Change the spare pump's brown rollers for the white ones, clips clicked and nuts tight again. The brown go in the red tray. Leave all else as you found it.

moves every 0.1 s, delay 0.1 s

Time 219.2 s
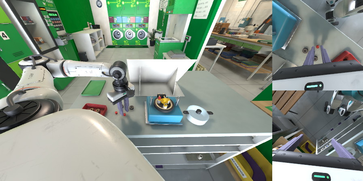C539 R615549220500600500434500575128e593498150 L482609333500600500427500432026e407540331 E548539

L500511500
L499513500
L500511500500500500482
L500507500
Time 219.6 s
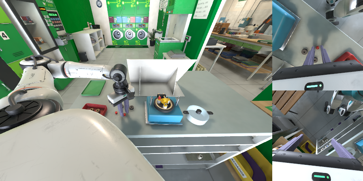C539 R615549220500600500434500575128e593498150 L482613333500600500427500432026e407540331 E548539

hold
hold
L500500500
hold
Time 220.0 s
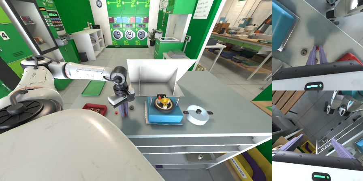C539 R615549220500600500434500575128e593498150 L482615333500600500427500432013e407540331 E548539

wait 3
L500496500
L500490500
L502480500500502500500
L505470500500504500500
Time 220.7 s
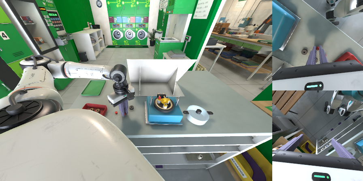C539 R615549220500600500434500575128e593498150 L482610333500600500426500433013e407540331 E548539

L513461500500505500500
L521458500500506500500e524494516
L529461499500507501500e534490521
L534465498499507501500e541488522
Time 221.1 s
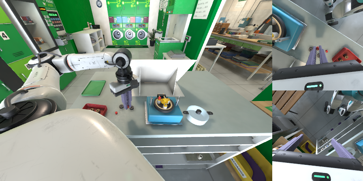C539 R615550220500600500434500575128e594499150 L491593332500600500420500440013e417538337 E548539

L539469498500506500500
L543473499500506500500
L546479499500507500500
L547484498500507499500
